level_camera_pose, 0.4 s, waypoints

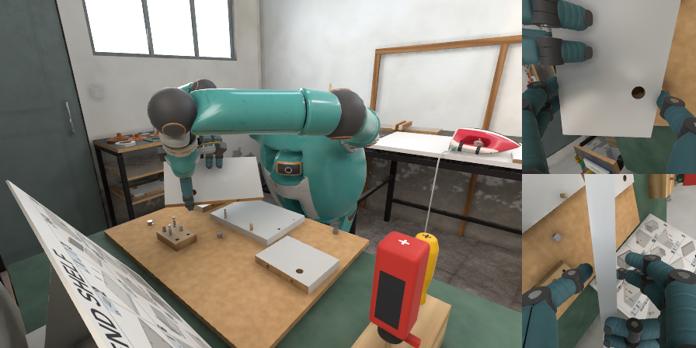R -121 193 629, 15 72 -68, 26 -69 -67, 36, tips 0 -27 146, 12 26 147, -12 26 147. L -170 206 583, -16 71 69, 15 71 -69, 104, tips 0 61 146, 12 -60 147, -12 -60 147. Base. Camera 391, -1 32 95, 100 3 0
R470548407515572432526431433036t500500500i500500500m500500500 L458552396484571569515571431104t500500500i500500500m500500500 B500500500

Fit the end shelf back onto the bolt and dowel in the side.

R470548407515572432526431433030t500505500i500495500m500496500 L458551396485571569516571431088t500473501i500522501m500521502
